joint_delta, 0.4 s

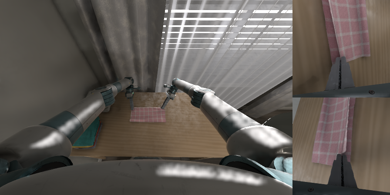R joints 57 13 -86 25 111 -87 -78, 584 -158 786, -51 42 -75, 82 0 -57, 2. L joints 57 3 -82 23 -93 93 -70, 578 129 781, -56 -7 -83, -83 0 56, 2. Torso joints 877. Base. Head 0 54. Camera 131 0 1591, 58 0 -82, 0 -100 0

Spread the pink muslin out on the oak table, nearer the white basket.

R500496500490500497494515 L500499500499500500499510 B500500500
